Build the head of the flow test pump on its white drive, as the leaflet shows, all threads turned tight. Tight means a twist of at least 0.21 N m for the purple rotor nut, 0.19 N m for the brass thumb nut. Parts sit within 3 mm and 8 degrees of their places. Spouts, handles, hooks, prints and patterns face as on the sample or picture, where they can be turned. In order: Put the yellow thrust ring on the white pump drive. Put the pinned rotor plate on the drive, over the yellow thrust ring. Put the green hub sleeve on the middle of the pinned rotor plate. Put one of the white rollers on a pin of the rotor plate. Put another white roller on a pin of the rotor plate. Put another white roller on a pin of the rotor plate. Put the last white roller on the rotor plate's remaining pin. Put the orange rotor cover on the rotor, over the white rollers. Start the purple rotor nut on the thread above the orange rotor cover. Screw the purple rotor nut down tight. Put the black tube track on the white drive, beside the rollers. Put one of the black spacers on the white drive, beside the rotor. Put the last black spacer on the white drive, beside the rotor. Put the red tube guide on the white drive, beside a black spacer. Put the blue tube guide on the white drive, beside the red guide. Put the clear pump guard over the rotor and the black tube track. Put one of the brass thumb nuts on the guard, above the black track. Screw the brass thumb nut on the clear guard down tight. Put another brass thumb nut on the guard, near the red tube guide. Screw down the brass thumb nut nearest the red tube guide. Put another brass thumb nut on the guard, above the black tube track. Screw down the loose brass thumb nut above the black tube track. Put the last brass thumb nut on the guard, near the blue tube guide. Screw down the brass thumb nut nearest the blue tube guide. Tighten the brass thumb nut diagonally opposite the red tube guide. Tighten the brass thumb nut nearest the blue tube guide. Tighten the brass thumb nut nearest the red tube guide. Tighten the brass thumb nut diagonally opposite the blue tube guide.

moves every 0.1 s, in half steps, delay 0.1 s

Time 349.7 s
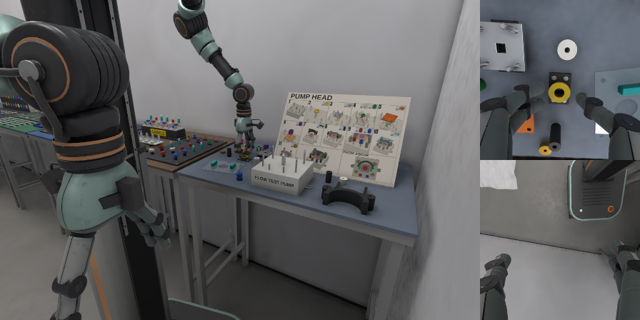C521 R465555306500600500530500595126t500425646i512574647m488574647e389475316 L505582495501600500448500414040t500529645i512472647m488472647e457461503

L500512500t500488500i500512500m500512500
Lt500497499i500503499m500503499
L499500498t500498500i500503500m500503500
Lt500499500i500501500m500501500
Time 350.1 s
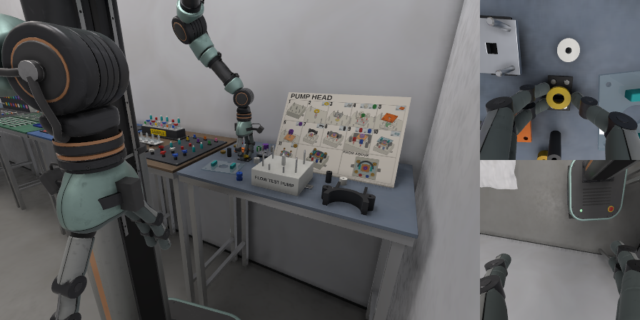C521 R465555306500600500530500595126t500425646i512574647m488574647e389475316 L505584495501600500448500414028t500523645i512479646m488478647e457463502

Lt500495499i500505499m500505499
Lt500492498i500507498m500507498
Lt500491497i500507498m500507498
hold
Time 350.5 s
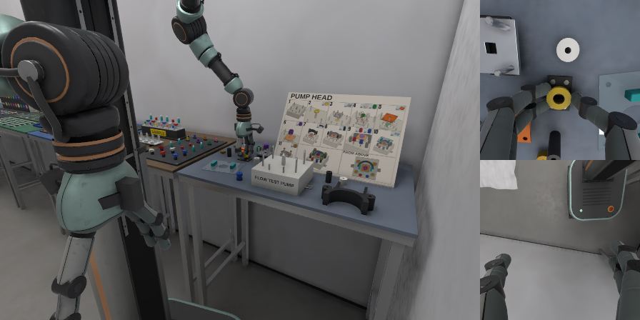C521 R465555306500600500530500595126t500425646i512574647m488574647e389475316 L505584495501600500448501414024t500521645i512480646m488480646e457463502

L502496499
L504480495500502500500
L506462487500508500500
L514452471500520500500
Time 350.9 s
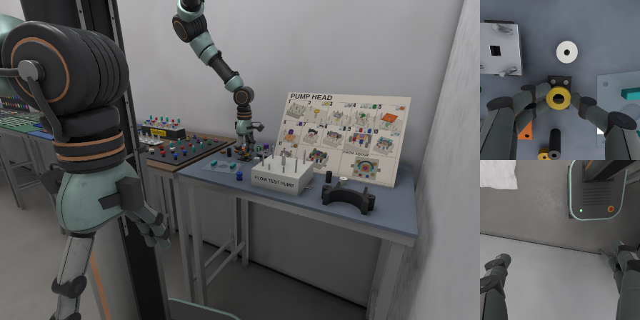C521 R465555306500600500530500595126t500425646i512574647m488574647e389475316 L506580494501600500446501416023t500521645i512480646m488480646e457459504

L523448456500530500500
L528446449501534502500
L531446445501538502500
L529448446498538501500
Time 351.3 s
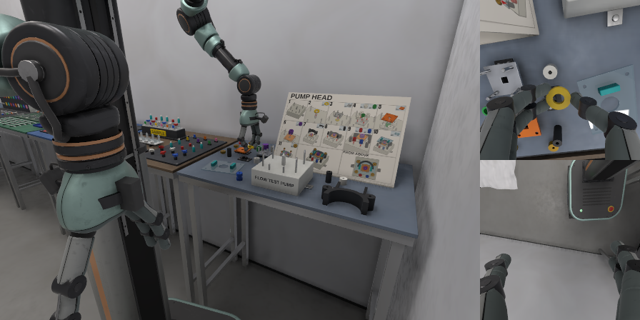C521 R465555306500600500530500595126t500425646i512574647m488574647e389475316 L511569484500600501427501432023t500521645i512480646m488480646e461454509

L530450448498536501500
L530454448500536500500
L530462448500536500500
L527470447500536500500
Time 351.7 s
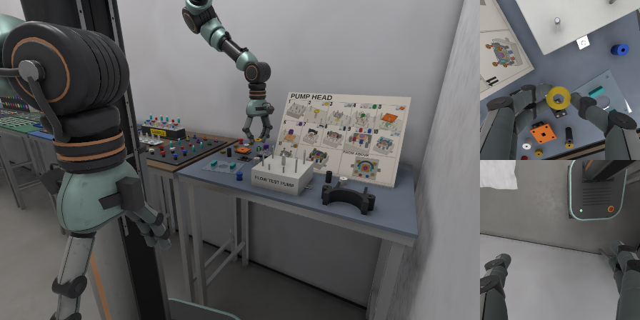C521 R465555306500600500530500595126t500425646i512574647m488574647e389475316 L518559473500600500411500454023t500521645i512480646m488480646e465454509

L529474446500536500500
L529482446500536500500
L529488446500536500500
L527494447500536500500
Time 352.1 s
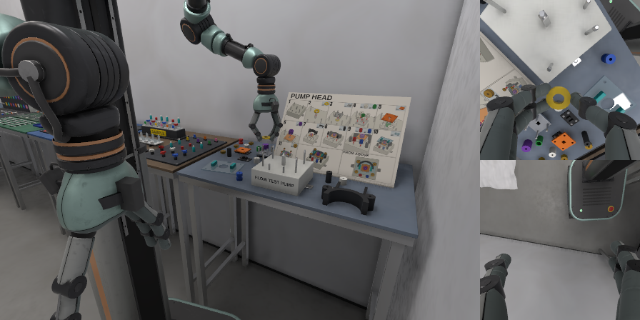C521 R465555306500600500530500595126t500425646i512574647m488574647e389475316 L525555461500600500402500481023t500521645i512480646m488480646e463466501

L530500448500536500500
L530504448500536500500
L529506446500536500500
L529506446500538500500
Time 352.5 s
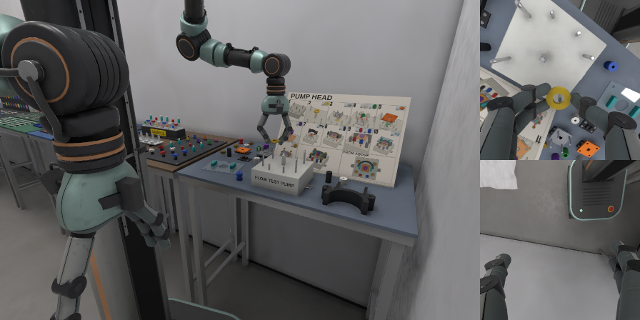C521 R465555306500600500530500595126t500425646i512574647m488574647e389475316 L531556450500600500400500508023t500521645i512480646m488480646e462481485

L528508452500536500500
L519518466500526500500
L510528481500514500500
L503520494
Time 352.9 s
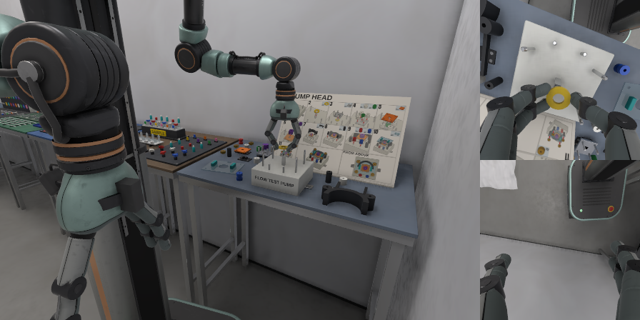C521 R465555306500600500530500595126t500425646i512574647m488574647e389475316 L536560442500600500404500527023t500521645i512480646m488480646e463488472

hold
L498500501
hold
hold
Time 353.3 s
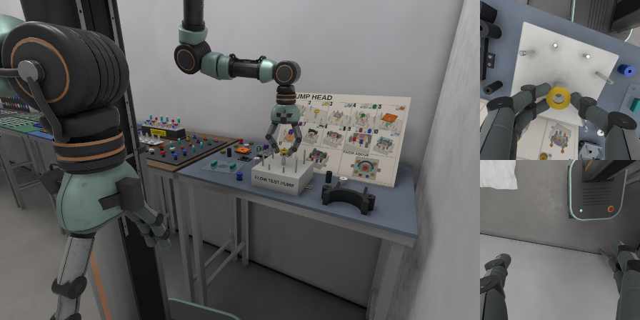C521 R465555306500600500530500595126t500425646i512574647m488574647e389475316 L536561442500600500404500528023t500521645i512480646m488480646e463488471

L500500500
L500502500
L500506500
L500506500
L500506500
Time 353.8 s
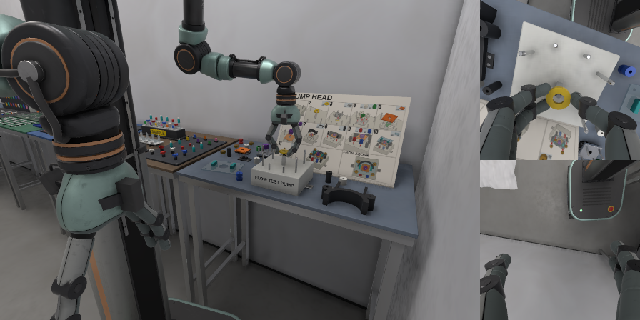C521 R465555306500600500530500595126t500425646i512574647m488574647e389475316 L536562442500600500404500528023t500521645i512480646m488480646e463489470

L499508498
L497508499
L498508501
L498508501
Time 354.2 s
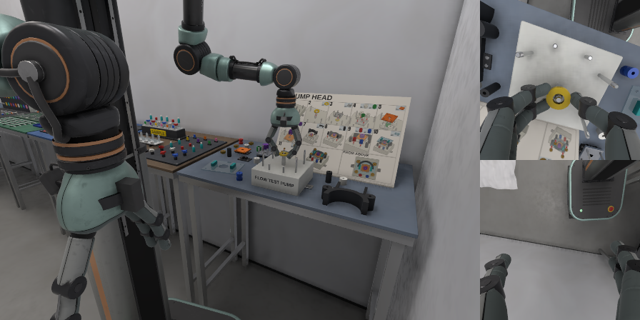C521 R465555306500600500530500595126t500425646i512574647m488574647e389475316 L536563442500600500404500527023t500521645i512480646m488480646e463489469

L500506500
hold
hold
L500500500
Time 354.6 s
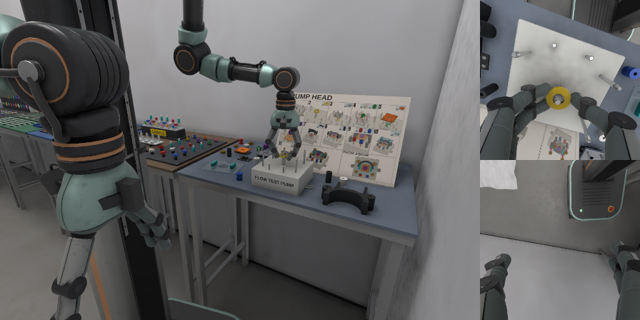C521 R465555306500600500530500595126t500425646i512574647m488574647e389475316 L536565442500600500404500527023t500521645i512480646m488480646e463489469

hold
L500500500
L500508500
L500518500
L500522500
L500520500t500494499i500505499m500505499
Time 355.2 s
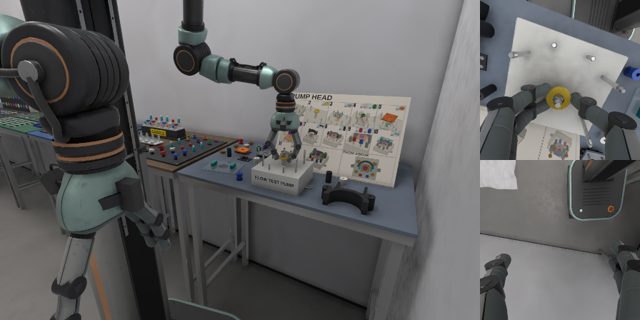C521 R465555306500600500530500595126t500425646i512574647m488574647e389475316 L536568442500600500404500528023t500521645i512480646m488480646e463490468

L500512500t500498500i500502500m500502500
L500504500t500501500i500499500m500499500
Lt500502500i500498500m500498500
L498500501t500503500i500496500m500496500
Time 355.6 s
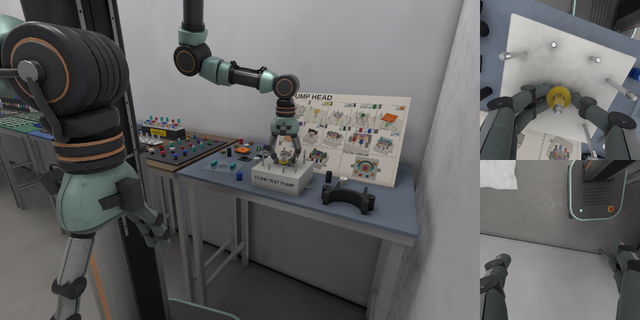C521 R465555306500600500530500595126t500425646i512574647m488574647e389475316 L536570442500600500404500527026t500523645i512479647m488480647e464490467

Lt500503500m500496500
Li500497500
Lt500500499i500497500m500497500
hold
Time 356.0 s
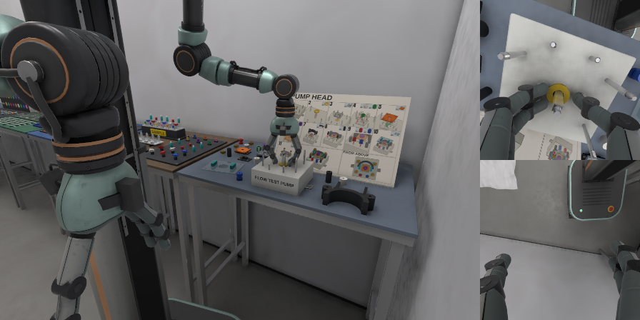C521 R465555306500600500530500595126t500425646i512574647m488574647e389475316 L536570442500600500404500527032t500525645i512476647m488476646e464490467

hold
L499502503
hold
Li500499500
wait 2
L500482500
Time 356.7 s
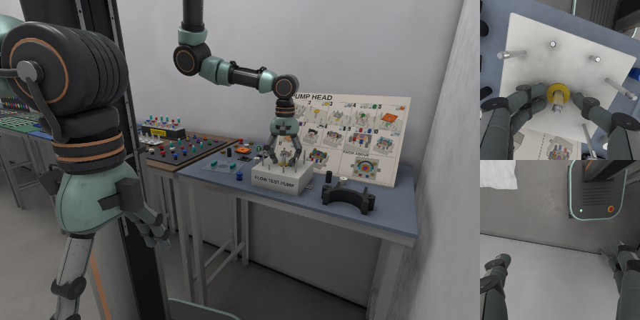C521 R465555306500600500530500595126t500425646i512574647m488574647e389475316 L536570442500600500404500528033t500525644i512475646m488475646e464490467

L498462501t500505501i500494500m500494500
L496436505500502500500t500514501i500487500m500487500
L492422514500506500500t500518501i500484500m500484500
L477432536500516500500
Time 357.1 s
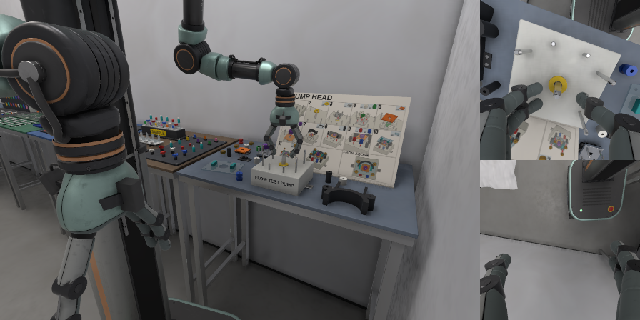C521 R465555306500600500530500595126t500425646i512574647m488574647e389475316 L535558443501600500404501529055t500536646i512464646m488464647e463487475

L462456559500528500500
L455476570500534500500
L456490572501534502500
L460500571501534502500
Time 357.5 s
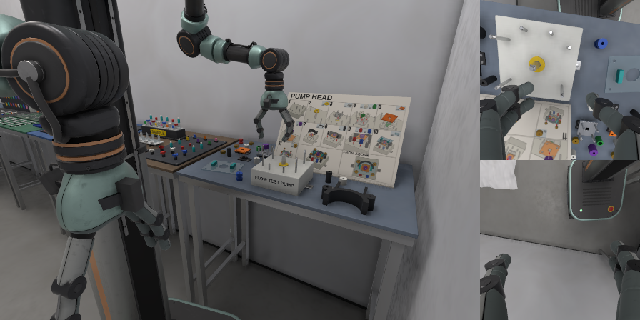C521 R465555306500600500530500595126t500425646i512574647m488574647e389475316 L526551457500600501414500551068t500543646i512458646m488458646e463469499

L466506568498534501500
L474514571498534501500
L484522572500534500500
L495530575500536500500
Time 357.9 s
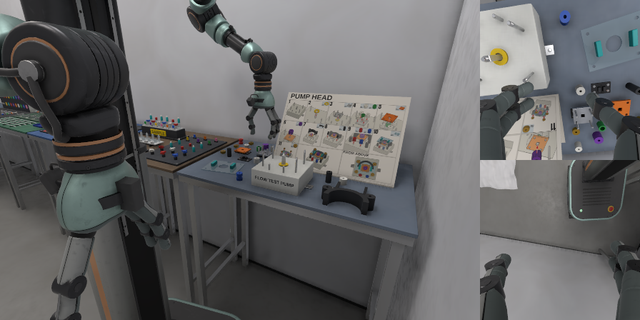C521 R465555306500600500530500595126t500425646i512574647m488574647e389475316 L520555473500600500430500571068t500543646i512458646m488458646e471448513

L505538576500534500500
L514544577500534500500
L522550578502534499500
L524554578502534499500
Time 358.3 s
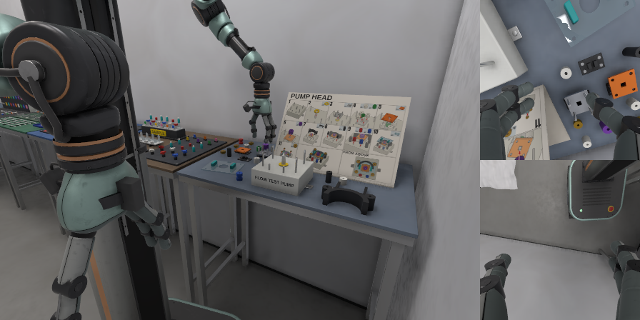C521 R465555306500600500530500595126t500425646i512574647m488574647e389475316 L522564490500600500450500587068t500543646i512458646m488458646e472449513

L521552573500534500500
L519542561500528500500
L516532544502526499500
L509516523502544499500
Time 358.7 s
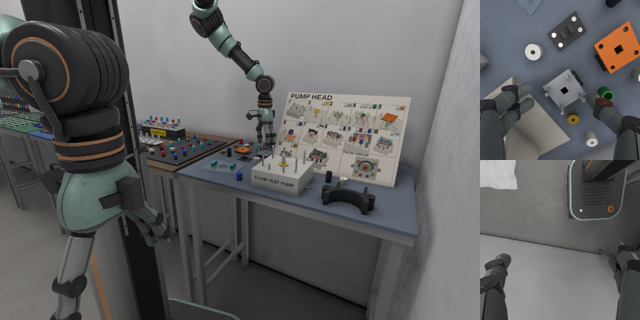C521 R465555306500600500530500595126t500425646i512574647m488574647e389475316 L527574503500600499470501595068t500543646i512458646m488458646e472458508

L501504506502564499500
L500498500502572499500
L499498498500572500500
L499498498500574500500
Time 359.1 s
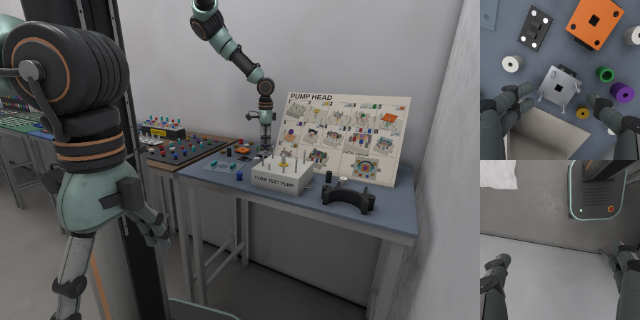C521 R465555306500600500530500595126t500425646i512574647m488574647e389475316 L527575504500600499520501598068t500543646i512458646m488458646e472459507

L500498500502570499500
L500498500502542499500
L499498498500516500500
hold
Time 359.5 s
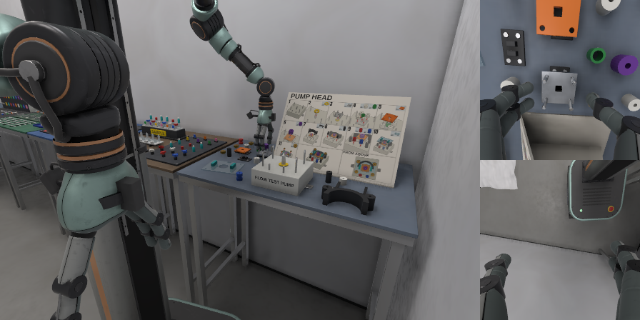C521 R465555306500600500530500595126t500425646i512574647m488574647e389475316 L527575504500600500551500586068t500543646i512458646m488458646e472459507

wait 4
L499498498
hold
hold
L501508497
L501518497
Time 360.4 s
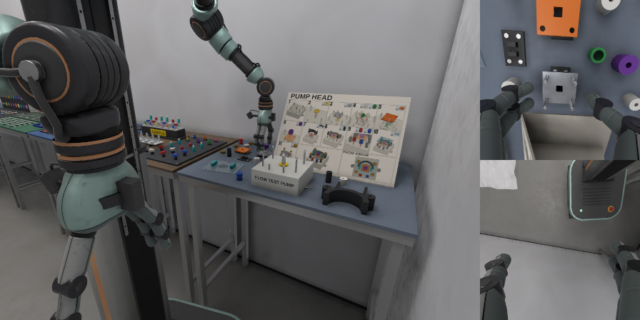C521 R465555306500600500530500595126t500425646i512574647m488574647e389475316 L527575504500600500551500586068t500543646i512458646m488458646e472460507

L500526496
L500530496
L501526497
L501520497t500496500i500504500m500504500
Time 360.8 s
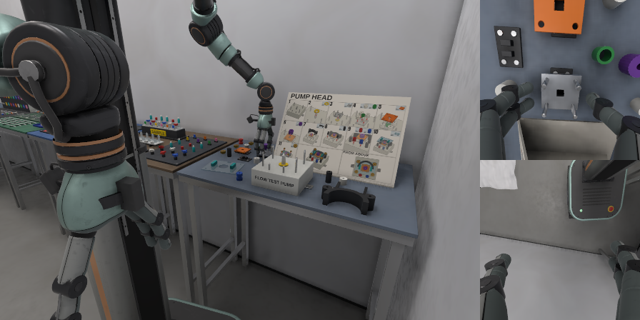C521 R465555306500600500530500595126t500425646i512574647m488574647e389475316 L527581504500600500551500586068t500543646i512458646m488458646e471467502

L499512498t500488500i500512500m500512500
Lt500499500i500501500m500501500
L500500500t500495499i500504500m500504500
Lt500491498i500507499m500507499
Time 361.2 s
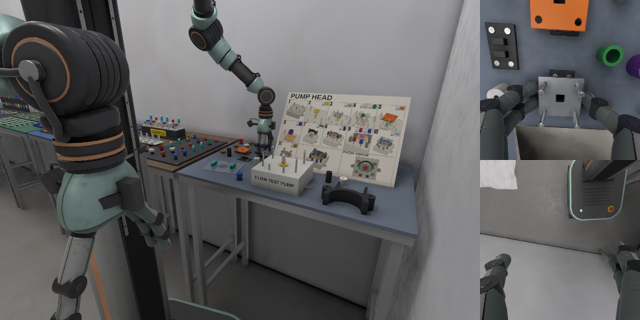C521 R465555306500600500530500595126t500425646i512574647m488574647e389475316 L527583504500600500551500586057t500538646i512463646m488463647e471468500

Lt500487498i500511499m500511499
hold
Lt500489498i500509499m500509499
hold
L500496500
L499482498
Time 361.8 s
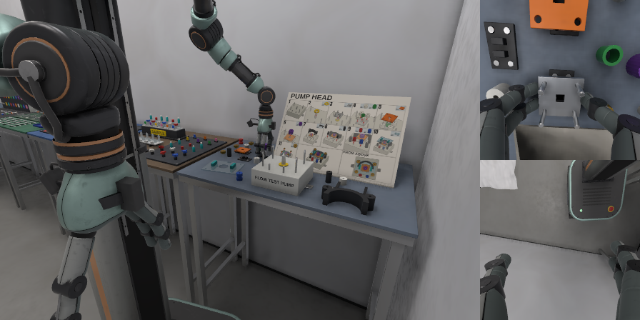C521 R465555306500600500530500595126t500425646i512574647m488574647e389475316 L527584504500600500551500586051t500535645i512466646m488466647e471468500

L498464492
L492450470
L486442443
L482440429
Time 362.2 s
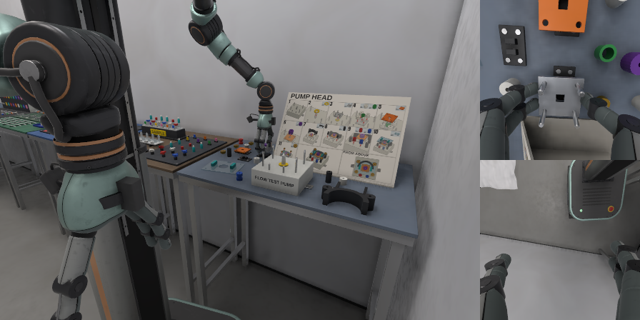C521 R465555306500600500530500595126t500425646i512574647m488574647e389475316 L526575500500600500551500586051t500535645i512466646m488466647e470460507

L481440423
L482442420501498502500
L485442418
L492450414498498501500
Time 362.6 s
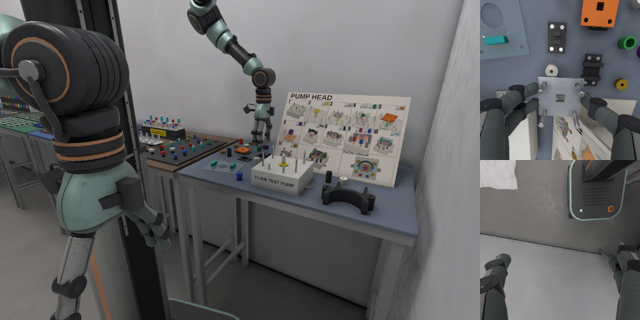C521 R465555306500600500530500595126t500425646i512574647m488574647e389475316 L522563483500600501551499586051t500535645i512466646m488466647e470452511

L505460412
L516472408
L528482408
L539494408500498500500
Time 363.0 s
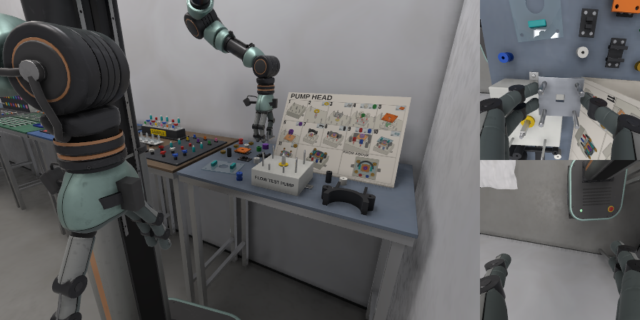C521 R465555306500600500530500595126t500425646i512574647m488574647e389475316 L524555464500600500550500587051t500535645i512466646m488466647e464467501

L544502412
L543506418
L538510430
L525520455
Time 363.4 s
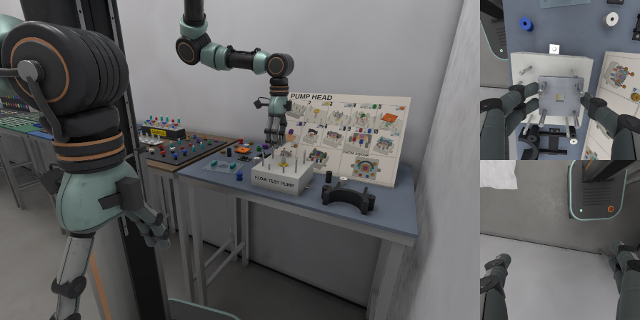C521 R465555306500600500530500595126t500425646i512574647m488574647e389475316 L534556446500600500549500587051t500535645i512466646m488466647e463486476

L511526482
L502518496
hold
hold
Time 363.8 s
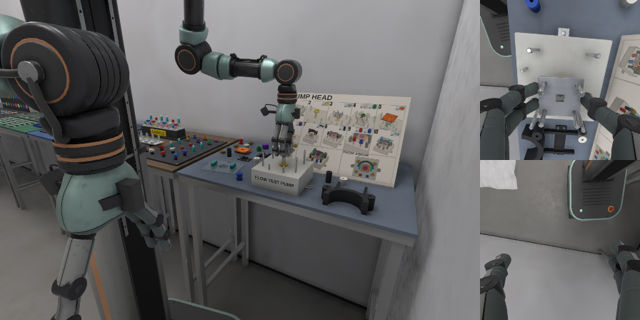C521 R465555306500600500530500595126t500425646i512574647m488574647e389475316 L536560441500600500549500587051t500535645i512466646m488466647e464489470

hold
hold
L498500501
L498502501
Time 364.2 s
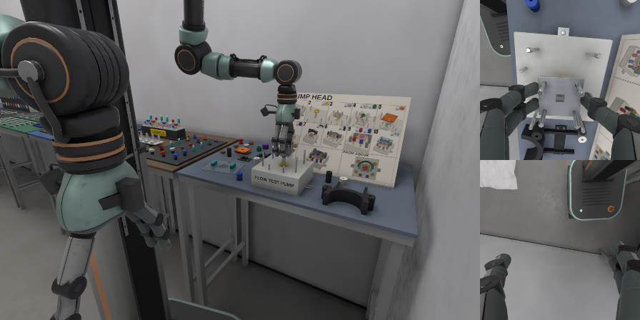C521 R465555306500600500530500595126t500425646i512574647m488574647e389475316 L536560441500600500549500587051t500535645i512466646m488466647e464489470

L498506501
L500508500
L500506500
L499506498
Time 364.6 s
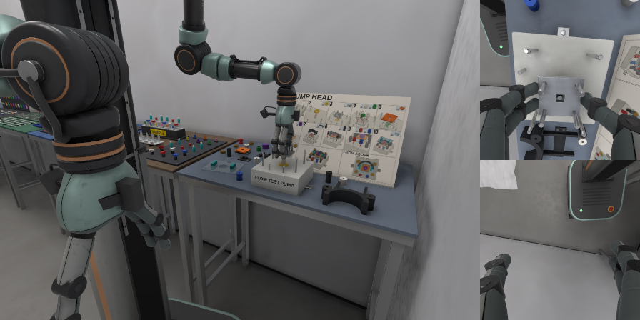C521 R465555306500600500530500595126t500425646i512574647m488574647e389475316 L536562442500600500549500587051t500535645i512466646m488466647e464489470

L499506498
L500506500
L501506502
hold
